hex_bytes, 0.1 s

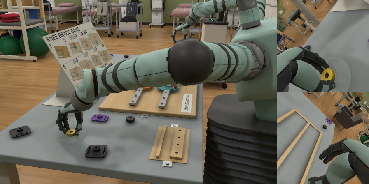R 235 312 1551, 0 100 0, -91 0 41, 42, tips 13 12 105, 18 67 105, 3 67 105. L -207 416 724, -3 100 1, 92 3 -38, 25, tips 12 -22 105, 20 -59 106, 6 -60 105. Base. Camera 432, 0 37 93, 100 1 0

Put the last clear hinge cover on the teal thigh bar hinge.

80080080080080080079A8008008008008008008008008007FE8037E5800800800E54800800800800800800800800800800800800
